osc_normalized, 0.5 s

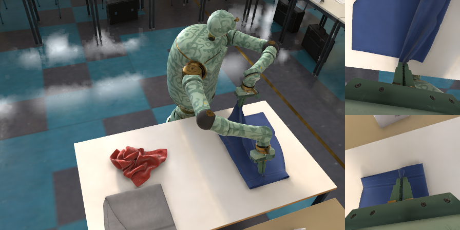R 571 -433 881, 24 -24 -94, -72 -70 -1, 5. L 345 -97 957, -7 -5 -100, -71 -69 9, 3. Base. Camera 521 -1473 2150, -28 65 -70, 90 43 4

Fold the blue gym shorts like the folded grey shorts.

[0.000, 0.000, 0.000, 0.000, 0.000, 0.000, 1.00, 0.000, 0.000, 0.000, 0.000, 0.000, 0.000, 1.00, 0.231, 0.226, 0.000]
